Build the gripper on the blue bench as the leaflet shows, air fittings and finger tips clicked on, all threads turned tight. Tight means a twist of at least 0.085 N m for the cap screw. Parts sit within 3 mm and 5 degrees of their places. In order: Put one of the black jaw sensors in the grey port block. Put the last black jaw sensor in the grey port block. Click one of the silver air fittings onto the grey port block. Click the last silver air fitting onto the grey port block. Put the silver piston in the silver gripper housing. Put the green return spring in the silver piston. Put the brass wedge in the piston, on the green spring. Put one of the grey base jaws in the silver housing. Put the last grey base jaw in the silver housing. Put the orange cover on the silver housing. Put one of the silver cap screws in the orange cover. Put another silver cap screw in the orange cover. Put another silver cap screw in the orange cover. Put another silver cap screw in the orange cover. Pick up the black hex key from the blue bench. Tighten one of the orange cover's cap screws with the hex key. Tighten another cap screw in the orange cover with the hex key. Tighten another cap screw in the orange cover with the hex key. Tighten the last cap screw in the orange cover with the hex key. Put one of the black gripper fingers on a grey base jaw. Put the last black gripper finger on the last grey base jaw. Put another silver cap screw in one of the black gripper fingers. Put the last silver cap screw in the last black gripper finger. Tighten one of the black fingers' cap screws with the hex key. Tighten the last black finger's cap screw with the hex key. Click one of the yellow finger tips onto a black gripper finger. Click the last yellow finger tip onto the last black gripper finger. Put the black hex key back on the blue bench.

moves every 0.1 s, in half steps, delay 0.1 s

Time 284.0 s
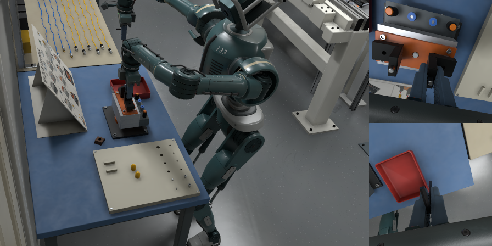C541 R460740660499600500478500598005e499707721 L476756579497600495534496406011e522693521

L503506505486500507500
L501508502
L500506500
L498504496
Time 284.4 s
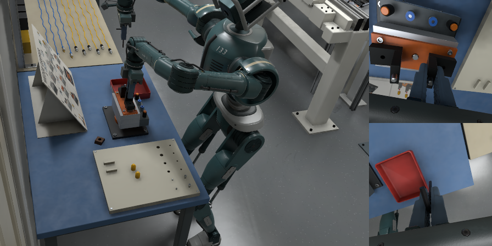C541 R460740660499600500478500598005e499707721 L476757580493599486534489407011e521691525

L496502493
L495502491507500496500
L496502493514500493500
L496502493519500493500
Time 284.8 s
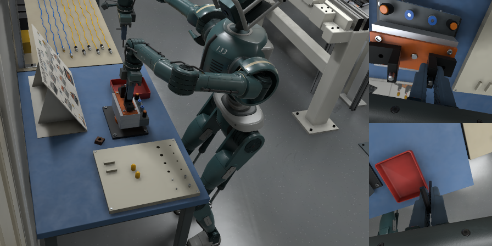C541 R460740660499600500478500598005e499707721 L476758579495599490534492406011e521692524

L496504493517500494500
L499506498509500495500
L501506502
hold
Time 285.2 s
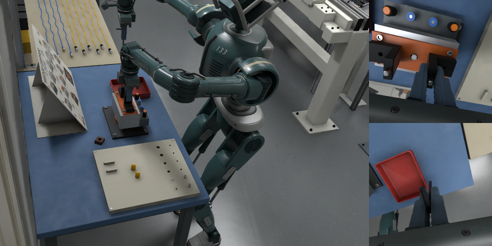C541 R460740660499600500478500598005e499707721 L476759578500600500534500406011e522696519

hold
L501504502500500500510
L501504502500500500505
L501502502
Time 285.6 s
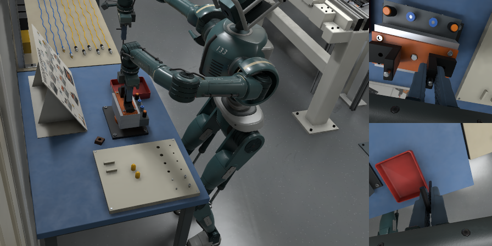C541 R460740660499600500478500598005e499707721 L476759578499600499534499406018e522696520

hold
hold
hold
hold
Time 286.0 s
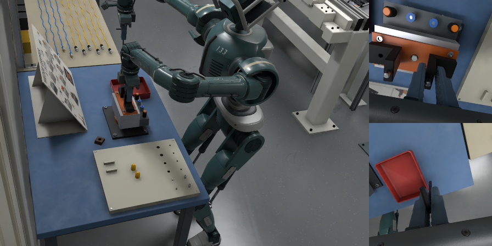C541 R460740660499600500478500598005e499707721 L476759578499600499534500406016e522696520

L500484500
L500464500e506478499
L500452500e507470501
L502448499e509472500
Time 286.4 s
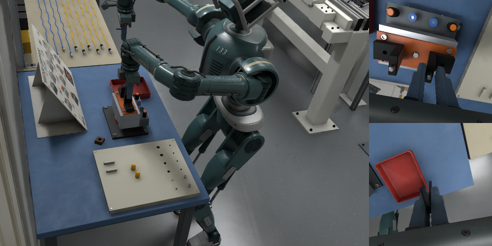C541 R460740660499600500478500598005e499707721 L476754578499600499534500406016e523694520

L510452488500494500500e514476488
L524464472502488499500e523480470
L547488447502476499500
L568516422500466500504
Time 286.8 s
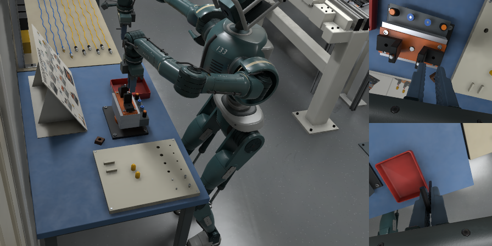C541 R460740660499600500478500598005e499707721 L480745574499600500540500408016e526688517

L578532411500462500500
L579538410500462500500e580512416
L579544410499460498500e588514421
L579546410501460497500e592522430
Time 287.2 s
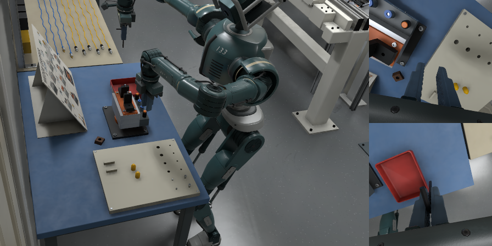C541 R460740660499600500478500598005e499707721 L496752555499600500564501424020e541690498

L581548409501460497500
L578548408499460498500
L578548411499462498500
L578550411499462498500
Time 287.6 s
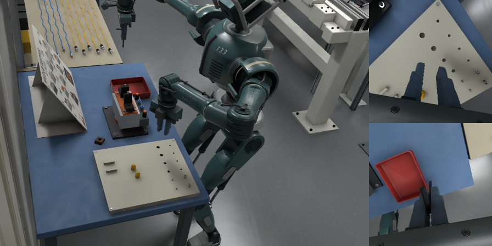C541 R460740660499600500478500598005e499707721 L514763534500600500585500447020e564697483

L577552413500462500500
L575556414500464500500
L565560426499468498500
L553562441499474498500
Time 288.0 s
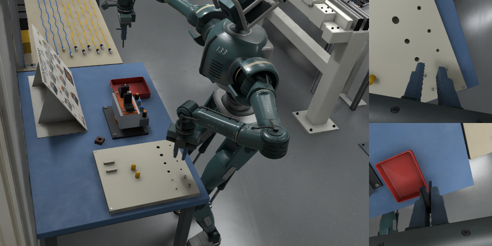C541 R460740660499600500478500598005e499707721 L530775516499600501596501473020e592707478

L529552465499486498500
L511536486
L501518497
hold
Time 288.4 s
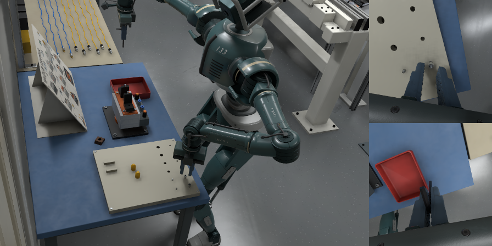C541 R460740660499600500478500598005e499707721 L536785509500600500598500482020e602711479

L501500502500498500500
hold
L500500500
L500502500
L500508500
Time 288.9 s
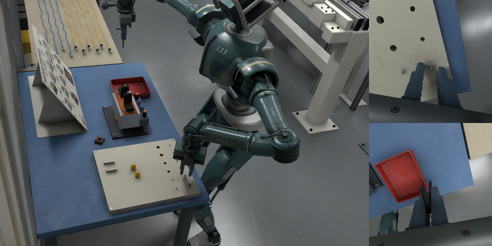C541 R460740660499600500478500598005e499707721 L536785509500600500598500483020e602711478

L501514502
L501516502
L500514500
L499510498
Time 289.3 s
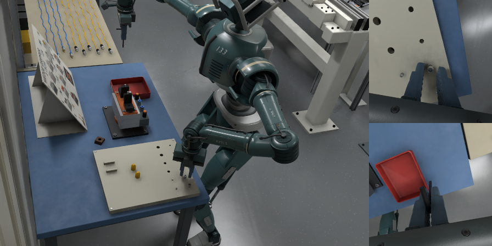C541 R460740660499600500478500598005e499707721 L536787510500600500598500482020e601711478

L499506498500500500480
hold
hold
hold
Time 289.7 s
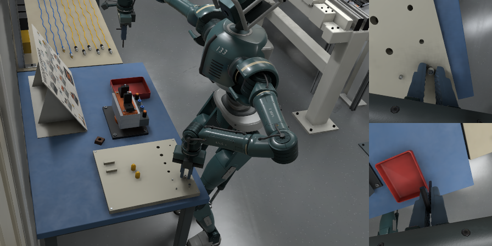C541 R460740660499600500478500598005e499707721 L536789509500600500598500482011e601711478

hold
hold
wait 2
L500484500
L499464503
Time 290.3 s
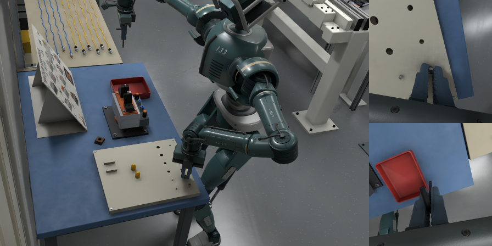C541 R460740660499600500478500598005e499707721 L536788509500600500598500482009e601711478

L493446513500498500500
L480434526500494500500e475480499
R500500500 L458432553500486500500e430468495
L439436579500480500500e394454499
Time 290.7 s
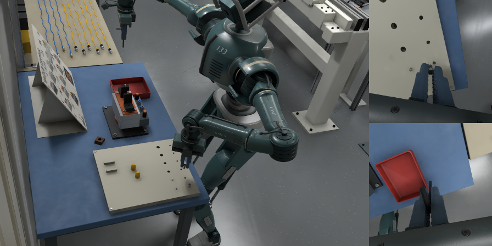C541 R460740660499600500478500598005e499707721 L533776513500600500599500486009e600709478

L430440592500478500500e374452509
L429444593500476500500e371454524
L427448594502474499500e373454536
L427450594503476501500e382458547
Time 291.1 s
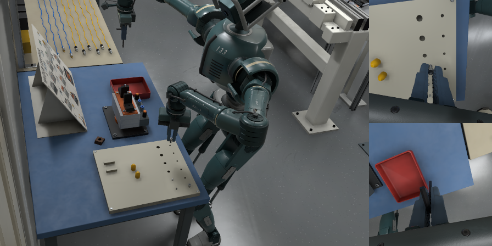C541 R460740660499600500478500598005e499707721 L518763533500600499600500504009e574699480

L426452597501476502500e390460557
L426454597501474502500e397462567
L426456597501476502500e406466575
L426456597501476502500e414470582
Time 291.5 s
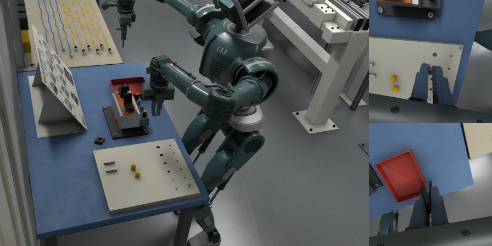C541 R460740660499600500478500598005e499707721 L501752555500600500597500523009e549690493

L424458598500474500500e421474590
L424462598501474502500e430478595
L424470598501476502500e437484600
L423478596501476502500e444492605
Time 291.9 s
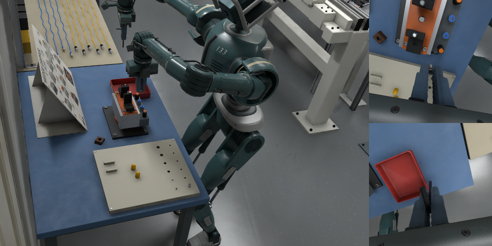C541 R460740660499600500478500598005e499707721 L485743577501600500591500541009e530684513

L428498591501476502500e450506604
L437524579501480502500e458522594
L457556552501486502500e470534560
L478578523e480540526
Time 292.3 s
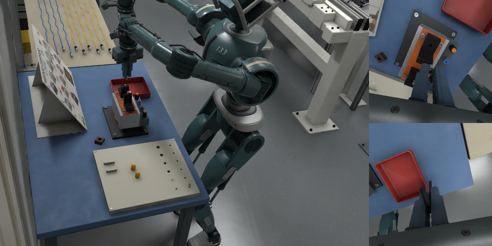C541 R460740660499600500478500598005e499707721 L471745596501600500583499555009e519685536

L491568505501498502500
L497546499
L499524498
hold
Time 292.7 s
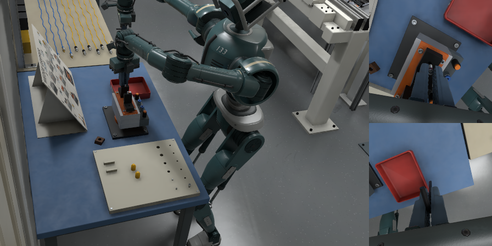C541 R460740660499600500478500598005e499707721 L469758598500600500582499557009e516692540

hold
hold
L499502498497500499500
L499504498496500500500
L500506500
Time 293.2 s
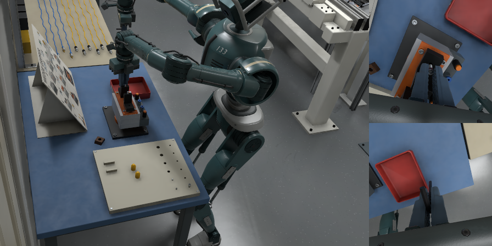C541 R460740660499600500478500598005e499707721 L469758597500600500582500557009e516692540

L500508500
L500510500
L500508500
L500504500
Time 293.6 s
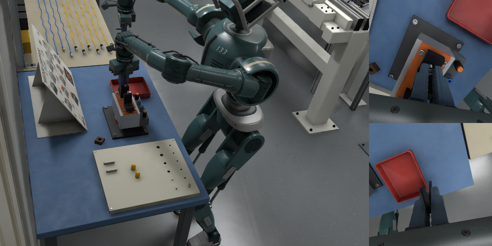C541 R460740660499600500478500598005e499707721 L469760597500600499582501557009e515693540

hold
hold
L500506500
L500512500
L500514500
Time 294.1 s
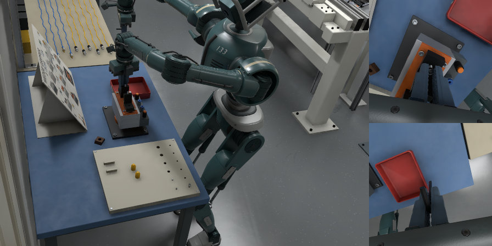C541 R460740660499600500478500598005e499707721 L469761597500600499582501557009e515694540

L499510503
hold
L500504500
hold
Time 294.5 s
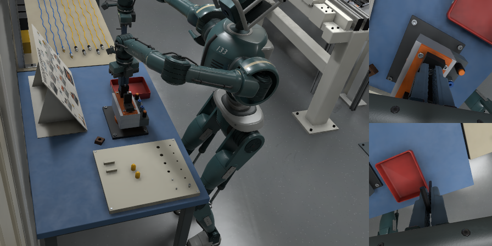C541 R460740660499600500478500598005e499707721 L469763597500600499582501557009e515695541

hold
L500504500500500500510
L500504500500500500505
hold
hold
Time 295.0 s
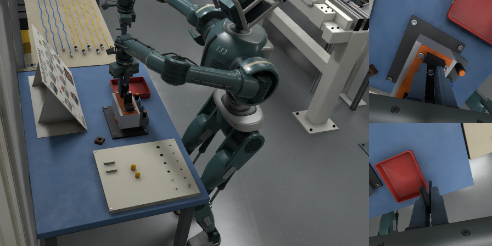C541 R460740660499600500478500598005e499707721 L469763597500600499582501557014e515695540

hold
hold
L499480503
L500458500
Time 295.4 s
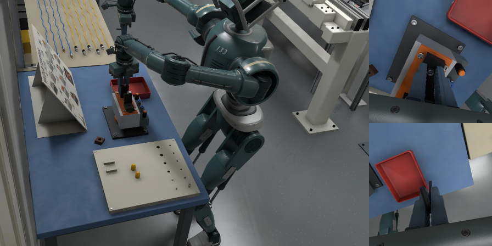C541 R460740660499600500478500598005e499707721 L469763597500600498582501557014e515695540

L505436493500498500500e511462495
L513422482500496500500e518452482
L534436453500492500500e525458449
L555466424500488500507e538468413
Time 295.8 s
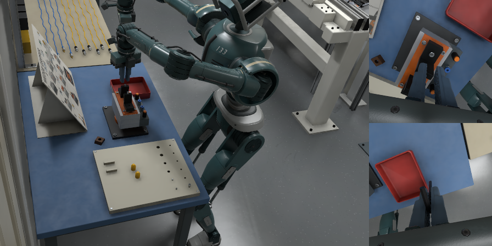C541 R460740660499600500478500598005e499707721 L471748595500600499581501559014e517688538

L568494404500486500500e550478396
L575512396499486498500e560490390
L577522393501484497500e570498392
L576528394502484499500
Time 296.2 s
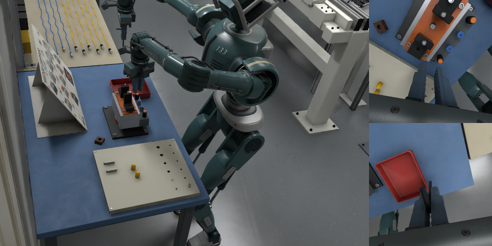C541 R460740660499600500478500598005e499707721 L486748573500600499574501567014e528682517

L577530395500484500500
L577534395499484498500
L576536394501484497500e600524419
L576538394501484497500e609528428
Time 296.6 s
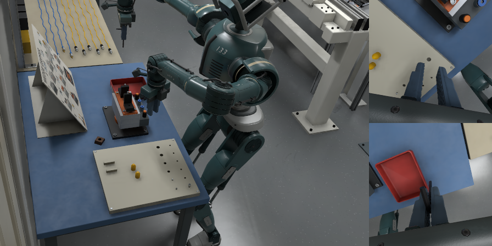C541 R460740660499600500478500598005e499707721 L503754550500600499566501575021e547686495

L577538395499484498500e615536439
L577540395499484498500e624546448
L576542398500484500500e630554460
L576544398500484500500e631560475
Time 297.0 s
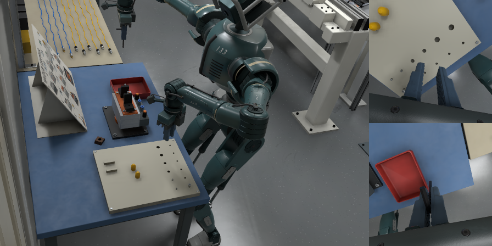C541 R460740660499600500478500598005e499707721 L519762527500600500556500583021e573694481

L574548399499484498500e630558489
L569554403499486498500
L560562415499488498500
L548568432499490498500
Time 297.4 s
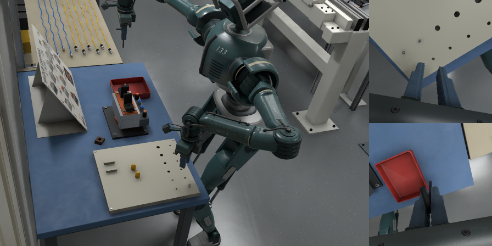C541 R460740660499600500478500598005e499707721 L535773506500600501546499589021e602707478

L529560460
L511542486
L503522496
L500506500
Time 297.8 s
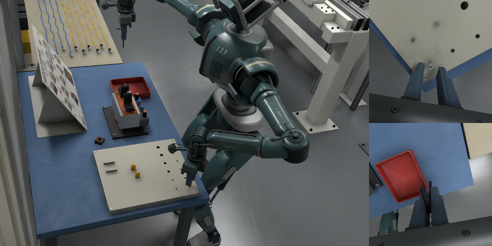C541 R460740660499600500478500598005e499707721 L540785499500600501543499590021e610712480

hold
hold
L500506500500498500500
L499514498
L501516497
